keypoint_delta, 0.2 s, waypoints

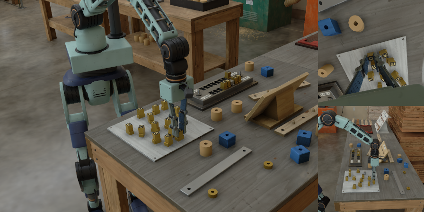R 21 662 1072, 0 100 0, -78 0 -63, 19. Base. Camera 704, -3 47 88, 100 7 0

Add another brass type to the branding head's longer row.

R500492500494500495506500505 B500500500
